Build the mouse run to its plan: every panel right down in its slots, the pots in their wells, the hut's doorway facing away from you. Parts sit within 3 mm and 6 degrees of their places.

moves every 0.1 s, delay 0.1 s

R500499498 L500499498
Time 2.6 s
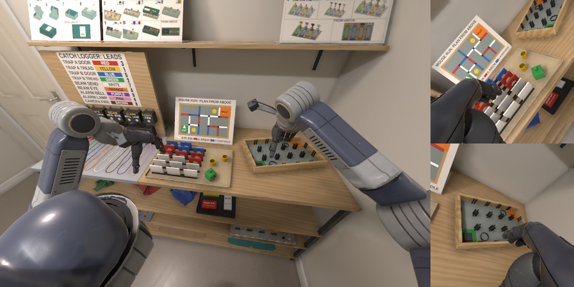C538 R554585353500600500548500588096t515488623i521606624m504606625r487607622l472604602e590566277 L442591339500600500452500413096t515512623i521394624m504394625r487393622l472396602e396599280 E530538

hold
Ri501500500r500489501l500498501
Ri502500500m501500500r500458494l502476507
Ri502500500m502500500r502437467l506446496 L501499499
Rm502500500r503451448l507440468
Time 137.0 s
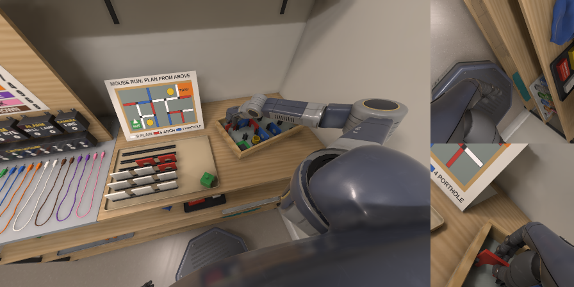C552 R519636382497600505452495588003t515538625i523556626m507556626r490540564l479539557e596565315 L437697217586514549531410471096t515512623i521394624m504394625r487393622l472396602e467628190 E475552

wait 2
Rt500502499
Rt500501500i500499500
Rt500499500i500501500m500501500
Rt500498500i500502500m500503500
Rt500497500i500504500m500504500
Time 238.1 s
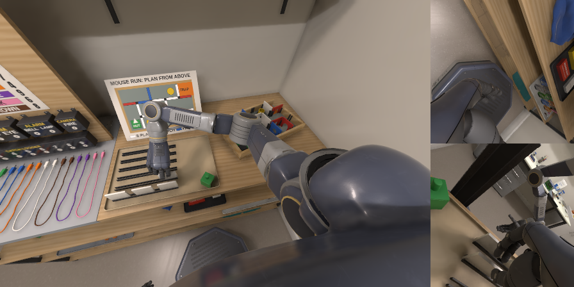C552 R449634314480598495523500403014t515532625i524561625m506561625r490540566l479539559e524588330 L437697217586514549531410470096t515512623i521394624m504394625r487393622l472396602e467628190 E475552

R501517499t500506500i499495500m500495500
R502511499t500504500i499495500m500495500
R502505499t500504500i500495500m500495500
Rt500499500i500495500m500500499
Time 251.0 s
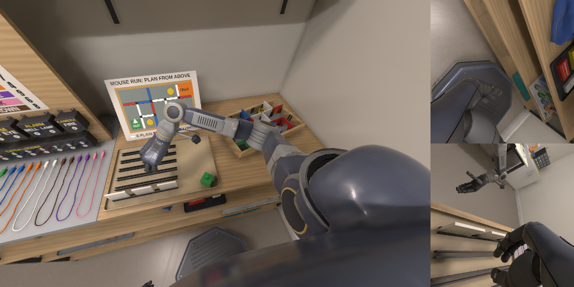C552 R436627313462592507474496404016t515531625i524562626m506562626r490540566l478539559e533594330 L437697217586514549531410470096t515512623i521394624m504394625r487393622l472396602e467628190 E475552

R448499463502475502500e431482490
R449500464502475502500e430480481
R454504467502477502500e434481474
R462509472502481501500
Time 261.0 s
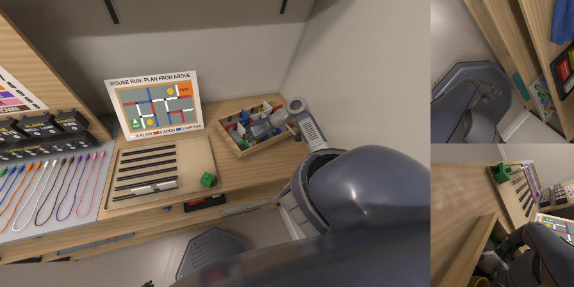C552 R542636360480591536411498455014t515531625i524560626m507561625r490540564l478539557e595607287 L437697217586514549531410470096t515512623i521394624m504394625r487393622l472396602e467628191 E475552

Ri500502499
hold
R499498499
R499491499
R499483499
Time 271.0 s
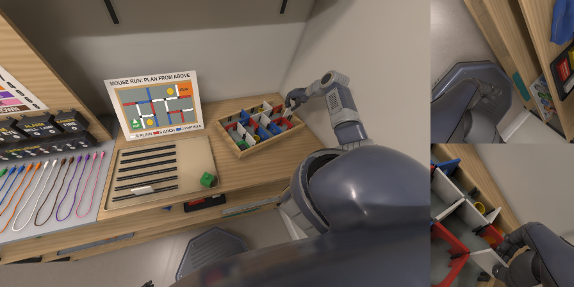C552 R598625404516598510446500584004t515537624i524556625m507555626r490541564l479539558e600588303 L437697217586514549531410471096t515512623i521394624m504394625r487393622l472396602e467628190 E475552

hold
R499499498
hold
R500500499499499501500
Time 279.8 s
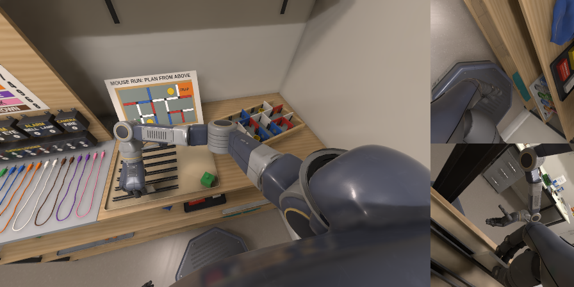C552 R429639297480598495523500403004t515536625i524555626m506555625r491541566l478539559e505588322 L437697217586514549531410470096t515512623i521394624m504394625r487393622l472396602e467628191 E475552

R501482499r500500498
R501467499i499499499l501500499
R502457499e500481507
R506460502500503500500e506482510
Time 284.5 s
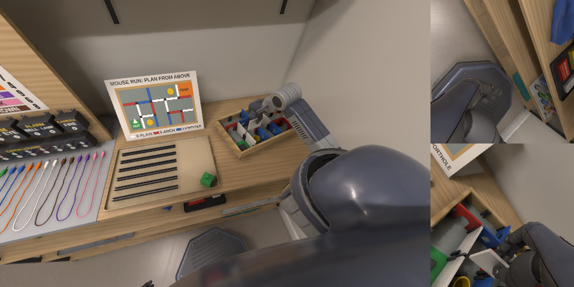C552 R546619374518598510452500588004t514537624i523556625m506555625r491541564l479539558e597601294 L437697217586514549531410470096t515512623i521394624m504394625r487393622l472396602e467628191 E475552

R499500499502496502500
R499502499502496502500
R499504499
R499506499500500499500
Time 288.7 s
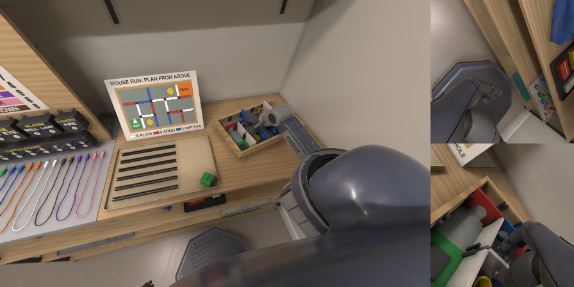C552 R545636374516598513448497585009t515535624i523559625m506558626r491541564l479539558e594610286 L437697217586514549531410470096t515512623i521394624m504394625r487393622l472396602e467628191 E475552

Ri500507500
Rm500505500r500500502l500500501
Rl500500501
hold
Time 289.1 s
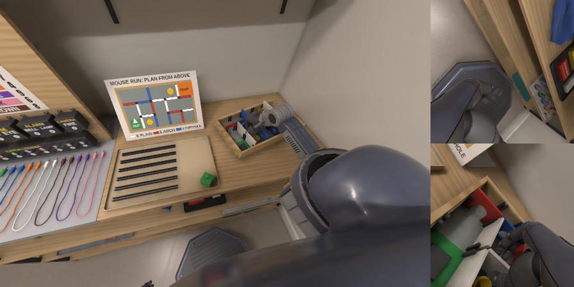C552 R545636374516598513448497585024t515527624i523566625m506566626r491541565l479539559e594610286 L437697217586514549531410470096t515512623i521394624m504394625r487393622l472396602e467628191 E475552

R500495499
R500486499
R499479499
R499476499500499500500
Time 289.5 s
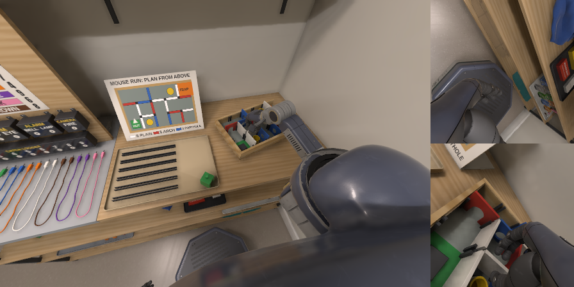C552 R546631374516598513448497585024t515527624i523567625m506566626r491541566l479539559e595608288 L437697217586514549531410470096t515512623i521394624m504394625r487393622l472396602e467628191 E475552

R495482495499495500500e507488507
R490491490499489500500
R484498485498483499500
R479499481498477499500
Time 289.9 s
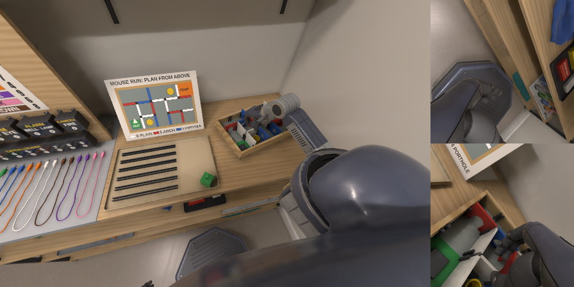C552 R541627371514598513435499576024t515527624i523567625m506566626r491541566l479539559e597605289 L437697217586514549531410470096t515512623i521394624m504394625r487393622l472396602e467628191 E475552

R475499478498474499500
R475499477497473499500
R475500478497472499500e502492509
R475500478497472499500e501492511
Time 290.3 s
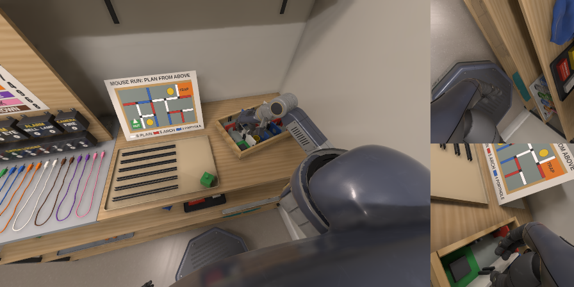C552 R530627361510598515410503543024t515527624i523567625m506566626r491541566l479539559e598602291 L437697217586514549531410470096t515512623i521394624m504394625r487393622l472396602e467628191 E475552

R474500478497473499500e498493514
R474499477497473499500
R475499477497473499500
R475499478497473499500
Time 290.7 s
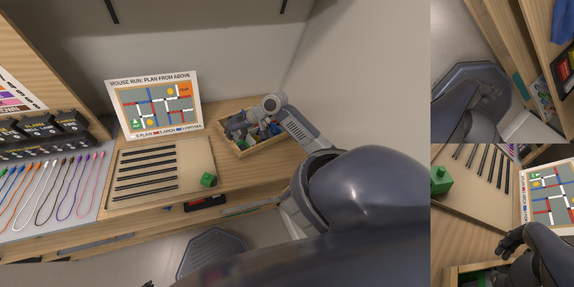C552 R519627351506599515400506503024t515527624i523567625m506566626r491541566l479539559e596599298 L437697217586514549531410470096t515512623i521394624m504394625r487393622l472396602e467628191 E475552

R475500478497472499500
R475500478497472499500
R475499478497473499500e485492525
R475499478497473499500e483491526
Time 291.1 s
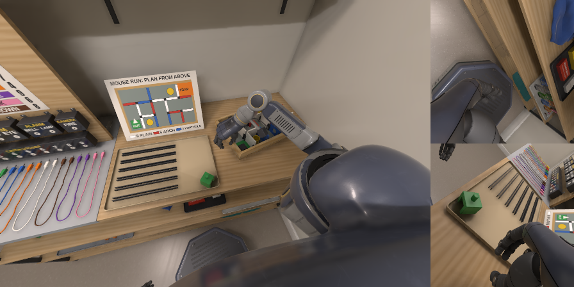C552 R508627342502599512408507461024t515527624i523567625m506566626r491541566l479539559e590597308 L437697217586514549531410470096t515512623i521394624m504394625r487393622l472396602e467628191 E475552

R474500478497473499500e479492526
R474500478497473499500e476493525
R475499478497473499500e473493525
R475499478498473499500e470493524
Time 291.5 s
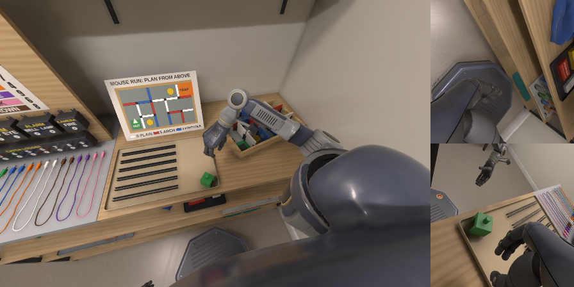C552 R497627332500600508432506427024t515527624i523567625m506566626r491541566l479539559e579593320 L437697217586514549531410470096t515512623i521394624m504394625r487393622l472396602e467628191 E475552

R475499478498473499500e466493523
R475500477497473499500e463493522
R475500477497473499500e460493520
R474499478497473499500e457492517
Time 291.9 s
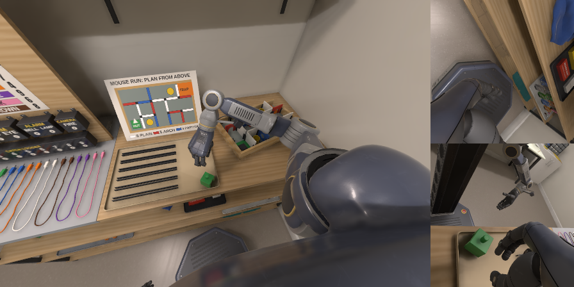C552 R486627322499600504468503405024t515527624i523567625m506566626r491541566l479539559e563590329 L437696217586514549531410471096t515512623i521394624m504394625r487393622l472396602e467628191 E475552

R476501479498474499500
R478506481498476499500
R484510485498482500500
R491510491499490500500
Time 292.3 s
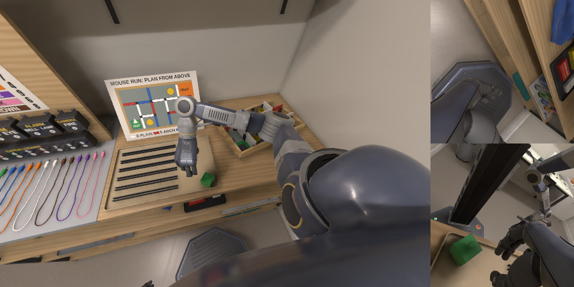C552 R477629314500600500503500400024t515527624i523567625m506566626r491541566l479539559e547589333 L437697217586514549531410470096t515512623i521394624m504394625r487393622l472396602e467628191 E475552

R496508496500495500500
hold
hold
R501499499
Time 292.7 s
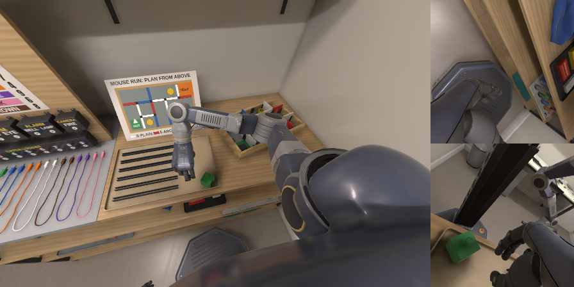C552 R476631313500600500507500400024t515527624i523567625m506566626r491541566l479539559e544589332 L437697217586514549531410470096t515512623i521394624m504394625r487393622l472396602e467628191 E475552

hold
R504500499
R511500498e511496501
R521499496e522491502
R531499495e532493499
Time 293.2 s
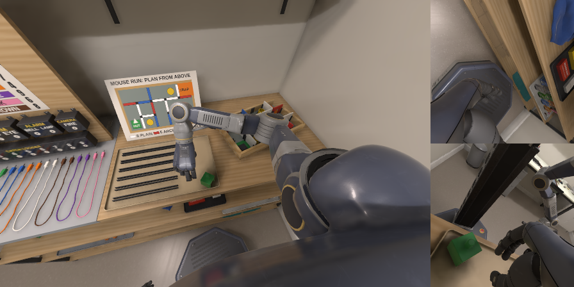C552 R479631313500600500507500400024t515527624i523567625m506566626r491541566l479539559e549588333 L437697217586514549531410470096t515512623i521394624m504394625r487393622l472396602e467628191 E475552

R533499495e531497496
R525499496
R515500497
hold
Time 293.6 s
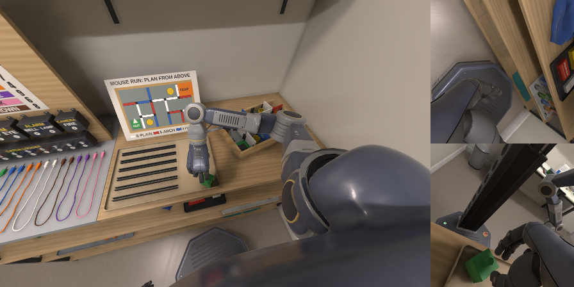C552 R490631311499600500507500400024t515527624i523567625m506566626r491541566l479539559e560587331 L437697217586514549531410470096t515512623i521394624m504394625r487393622l472396602e467628191 E475552

hold
hold
hold
hold
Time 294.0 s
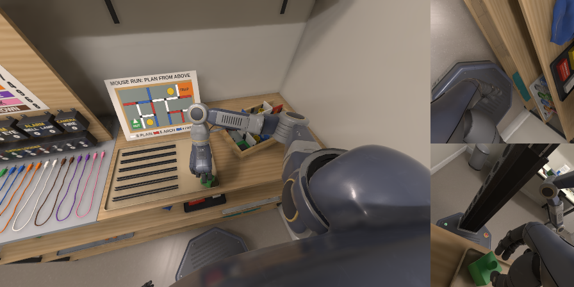C552 R491631311500600500507500400024t515527624i523567625m506566626r491541566l479539559e560587331 L437697217586514549531410470096t515512623i521394624m504394625r487393622l472396602e467628191 E475552

hold
R501499500
hold
R501500499
R501500499
hold
R501501499t500504500i500496500m500495500
R501507499t500505500i500495500m500494500
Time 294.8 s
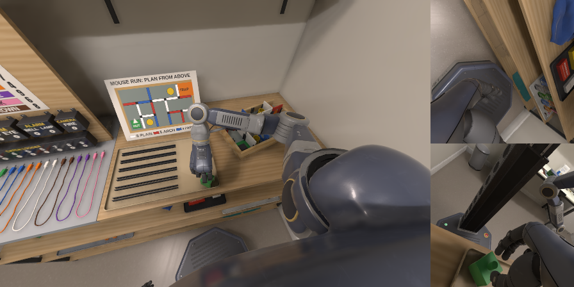C552 R491631311500600500507500400022t515528624i523566625m506565626r491541566l479539559e560587331 L437697217586514549531410470096t515512623i521394624m504394625r487393622l472396602e467628191 E475552

R500513499t500505500i500495500m500494500
R500513499t500504500i500495500m500494500
R500509499t500504500i500495500m500494500
R501505499t500504500i500494500m500494500
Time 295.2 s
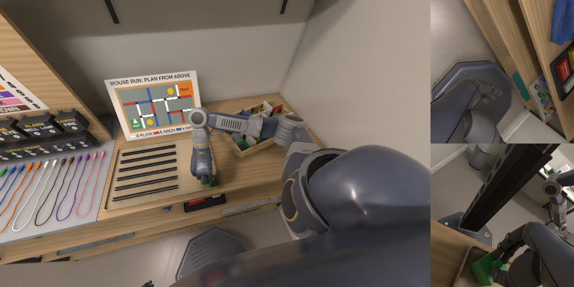C552 R491636311500600500507500400010t515534624i524559626m507557626r491541566l479539559e560590330 L437697217586514549531410470096t515512623i521394624m504394625r487393622l472396602e467628191 E475552

Rt500499500i500494500m500499499
Rt500502499i500499499m500498498
R501498500t501506498i500499499m500497498r499500498l500500499
R500491500r499500497l500500497
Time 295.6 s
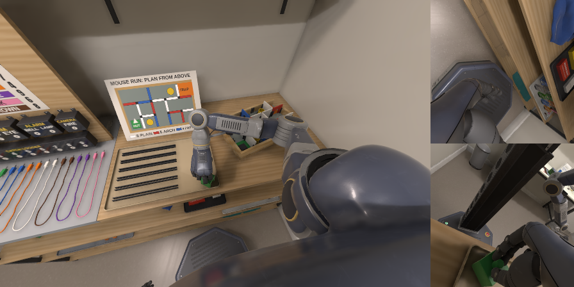C552 R492637311500600500507500400008t515533624i524557625m507556625r490541565l479539559e561590330 L437697217586514549531410470096t515512623i521394624m504394625r487393622l472396602e467628191 E475552

R500482499e500488505
R500468499i499498499r500500497l500500498e500471511
R501457499500501500500t500504499l500501498e501467511
R502459500500504500500e504477506
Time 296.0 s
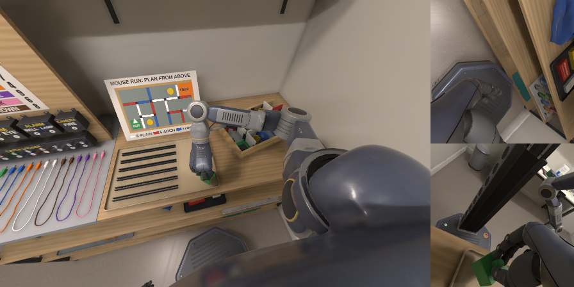C552 R491624311500600500506500400007t515534624i524557625m507556625r490541562l478540556e561580333 L437697217586514549531410470096t515512623i521394624m504394625r487393622l472396602e467628191 E475552

R504468502500509500500e509486501
R508477506499517500500e518491496
R510483509499524500500
R512485511500528500500
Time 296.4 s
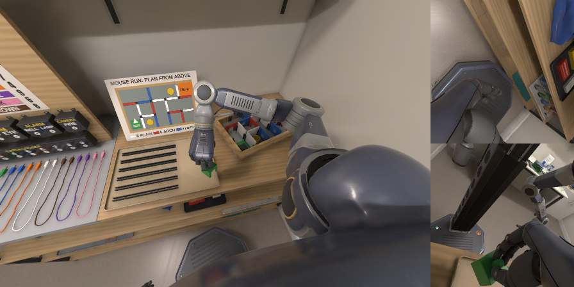C552 R494613314500600500482500402007t515534624i524557625m507556625r490541561l478540555e569576332 L437697217586514549531410470096t515512623i521394624m504394625r487393622l472396602e467628191 E475552

R513485511500529500500
R513485511500530500500e533496483
R512484511500530500500e532493482
R512484511500530500500e529496481
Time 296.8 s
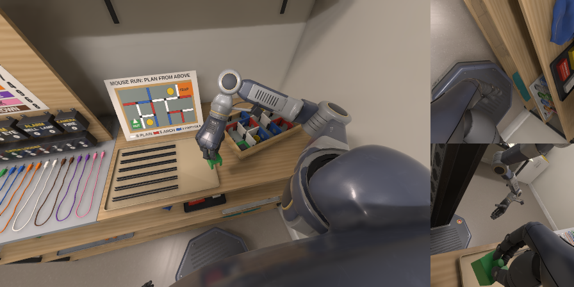C552 R499606319500600500441500419007t515534624i524557625m507556625r490541561l478540555e583575325 L437697217586514549531410470096t515512623i521394624m504394625r487393622l472396602e467628191 E475552

R512485511500530500500e526501480
R512485512500530500500
R512484511500529500500
R512484511501530500500
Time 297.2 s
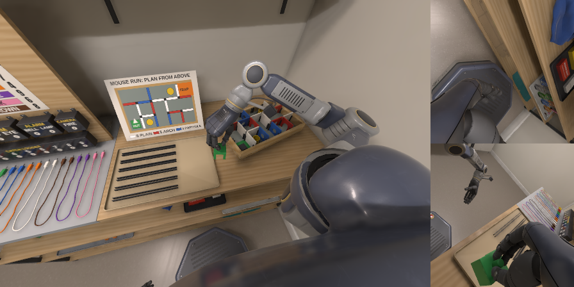C552 R504599325500600500411500454007t515534624i524557625m507556625r490541561l478540555e594574316 L437697217586514549531410470096t515512623i521394624m504394625r487393622l472396602e467628191 E475552

R512484511501530500500e523489478
R512484511500530500500e519486480
R512485511500530500500e518487480
R512487510500529500500t499505499m499498500r500501499e515485481
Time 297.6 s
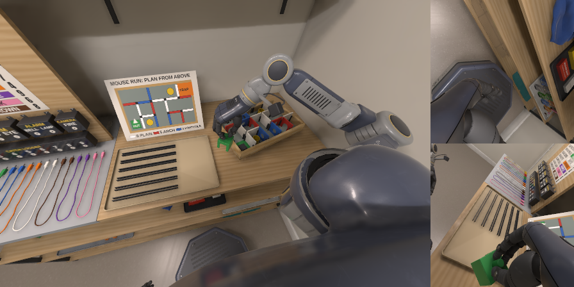C552 R510592331500600500400500504007t515534624i524557625m507556625r490541561l478540555e603568308 L437697217586514549531410470096t515512623i521394624m504394625r487393622l472396602e467628191 E475552

R511491510500528500500e513484482
R511498511500528500500e512487482
R511506510500529500500
R511511510500529500500
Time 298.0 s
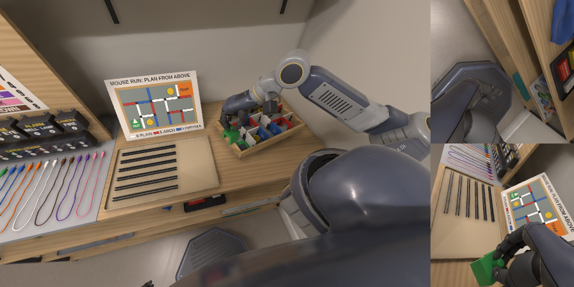C552 R515592336500600500409500541007t515535624i524557625m506556626r490541560l478540555e608563300 L437697217586514549531410470096t515512623i521394624m504394625r487393622l472396602e467628191 E475552

R512514511500529500500
R512515512500530500500e504488491
R511514511501531500500
R511514511501530500500
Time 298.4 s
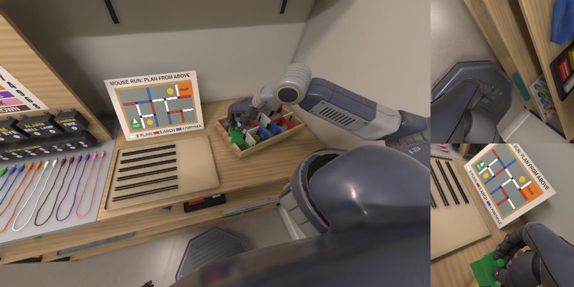C552 R520599342500600500441500581007t514535624i524557625m506556626r490541560l478540555e610558296 L437697217586514549531410470096t515512623i521394624m504394625r487393622l472396602e467628191 E475552

R511515511500530500500
R511515511500530500500
R512514512500531500500e492493516
R512514512500531500500
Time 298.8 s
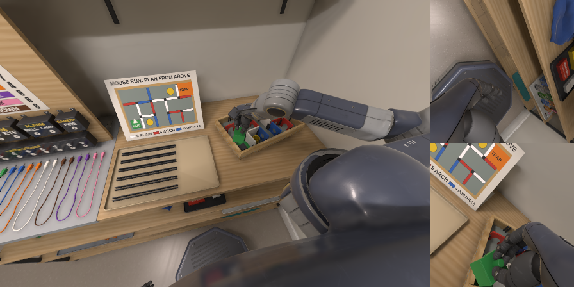C552 R525605347500600500477500597007t514535624i524557625m506556626r490541560l478540555e608556300 L437697217586514549531410470096t515512623i521394624m504394625r487393622l472396602e467628191 E475552

R512515511500530500500
R511515511500530500500
R511514511500530499500e483501525
R510515510500529499500e482495524
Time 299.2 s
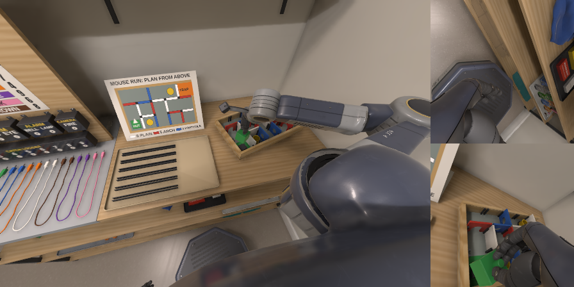C552 R530612352500600500522500597007t514535624i524557625m506556626r490541560l478540555e601558310 L437697217586514549531410470096t515512623i521394624m504394625r487393622l472396602e467628191 E475552

R510514509500526500500e483499519
R507510507500519500500
R504507503500512500500
R502503501501506500500
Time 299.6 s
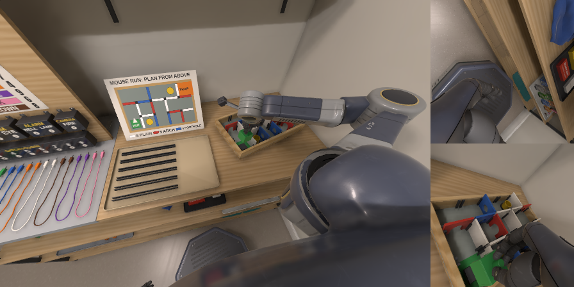C552 R533616356500600500550500586007t514535624i524557625m506556626r490541560l478540555e596558316 L437696217586514549531410471096t515512623i521394624m504394625r487393622l472396602e467628190 E475552

hold
R500499499500500499500
hold
Rt501504499m500497498
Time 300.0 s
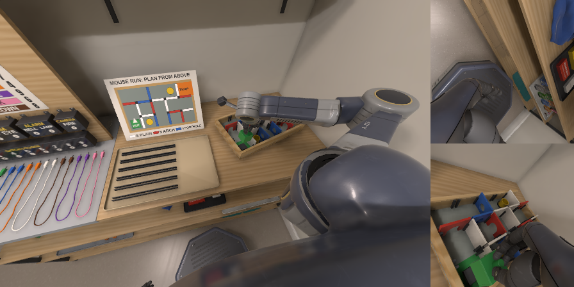C552 R533617356500600500552500586007t514535624i524557625m506556626r490541560l478540555e596558316 L437696217586514549531410470096t515512623i521394624m504394625r487393622l472396602e467628191 E475552

hold
hold
hold
R499499498
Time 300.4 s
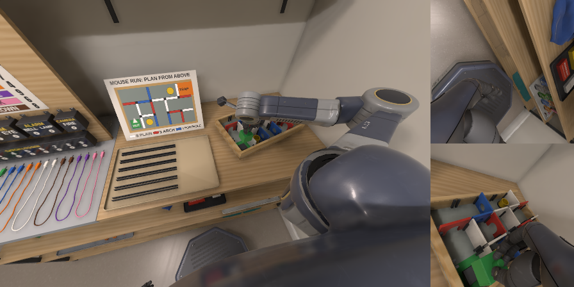C552 R533617356500600500552500586007t515534624i524557625m506556625r490541560l478540555e596558316 L437696217586514549531410470096t515512623i521394624m504394625r487393622l472396602e467628191 E475552

hold
hold
hold
R500502499500495500500
R500507500499491500500
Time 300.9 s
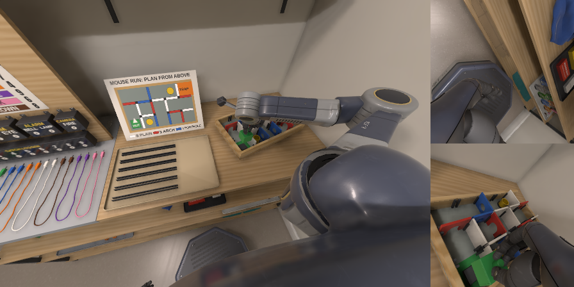C552 R533617356500600500551500586007t515534624i524557625m506556625r490541560l478540555e596558316 L437696217586514549531410470096t515512623i521394624m504394625r487393622l472396602e467628191 E475552

R500521499499493500500
R500533499t499504499e499515500
R500529499e499511501
R500518499
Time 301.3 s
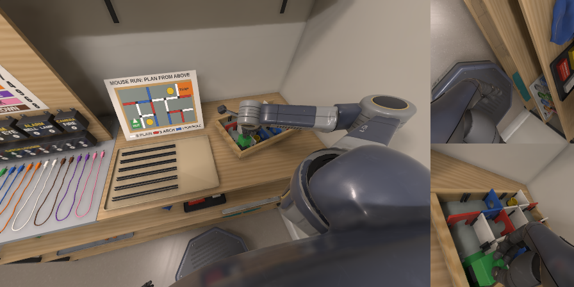C552 R533628356501600499544501590007t515534624i524557625m506556625r490541560l478540555e597564315 L437697217586514549531410470096t515512623i521394624m504394625r487393622l472396602e467628191 E475552

R500510499
R500505498
R500503499
R500503499
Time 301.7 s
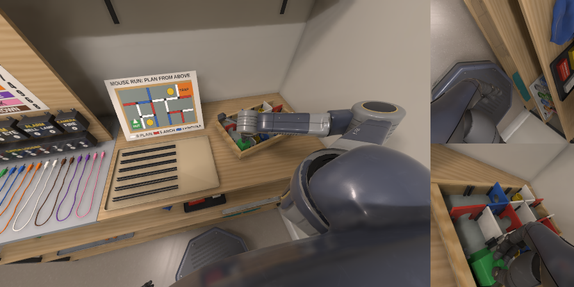C552 R533632356500600499544500590007t515534624i524557625m506556625r490541560l478540555e596566315 L437697217586514549531410470096t515512623i521394624m504394625r487393622l472396602e467628191 E475552

R500503499
R500503499
R500502499
R500502499
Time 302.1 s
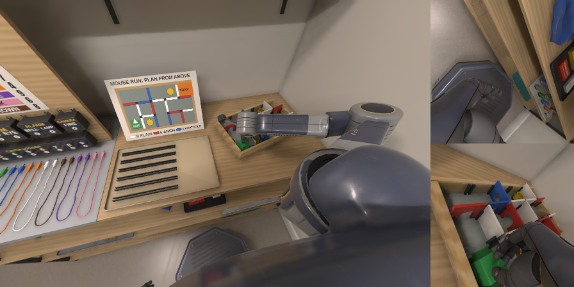C552 R533634356500600499544501590007t515534624i524557625m506556625r490541560l478540555e596567315 L437697217586514549531410470096t515512623i521394624m504394625r487393622l472396602e467628191 E475552

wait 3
Rt500502500i500499500m500499500
Rt499500500i500499500m500499500
Rt500499500i500502500m500502500
Rt500497500i500503500m500503500
Rt500496500i500504500m500504500
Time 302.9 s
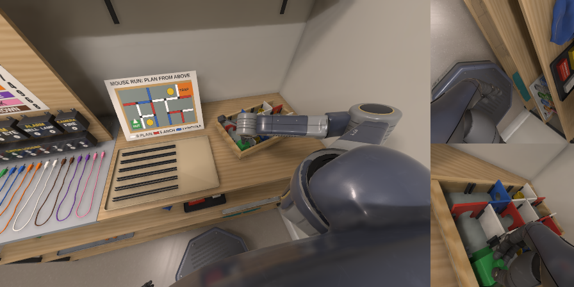C552 R533634356500600499544500590011t514533625i524559625m506558626r490541560l478540555e596567315 L437697217586514549531410470096t515512623i521394624m504394625r487393622l472396602e467628191 E475552

Rt500493500i500507500m500509500r500500501l500500501
Rt500496500i500506500r500499503l501499502
Rr500498503l501499503
Rt501500500r500499503l501499503
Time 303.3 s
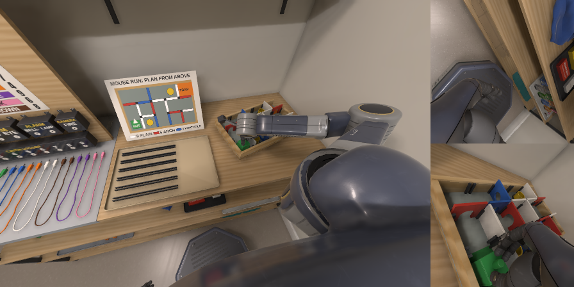C552 R533635356500600499544500590023t514527625i524566625m506565625r490540563l479539557e596567315 L437697217586514549531410470096t515512623i521394624m504394625r487393622l472396602e467628191 E475552

Rm500503500r500500502l500500502
R500495499r500500502
R500486499m501503500l500500501
R501474494r500500501e503485498
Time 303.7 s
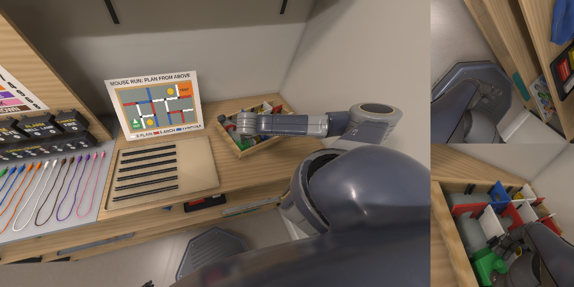C552 R533632356500600499544500590024t515527625i524566625m506567625r490540565l479539559e597566315 L437697217586514549531410470096t515512623i521394624m504394625r487393622l472396602e467628191 E475552

R503461486m500499500e507478494
R506456476e510477488 Le499500500
R508460465e512480484
R508470464e512487484
